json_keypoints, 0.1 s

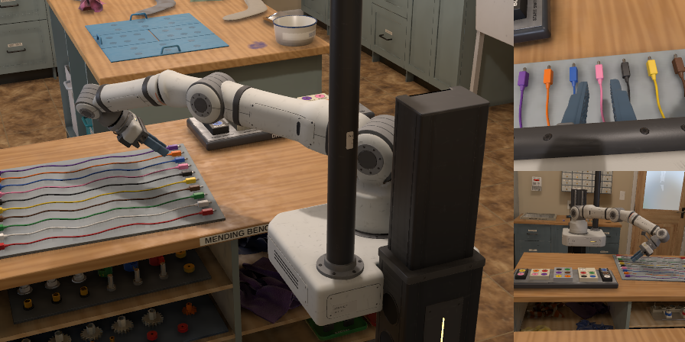R 650 311 74, -5 -72 -69, -100 6 1, 26. Base. Camera -1238 728 937, 85 -30 -44, -35 -94 -2
{"arm": {"points": [655.9, 398.4, 156.8, 672.7, 310.0, 74.1, 627.1, 312.9, 74.4]}, "base": [0.0, 0.0, 0.000]}

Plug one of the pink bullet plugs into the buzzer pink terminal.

{"arm": {"points": [655.8, 395.3, 151.3, 672.5, 305.9, 69.7, 626.9, 308.9, 69.9]}}
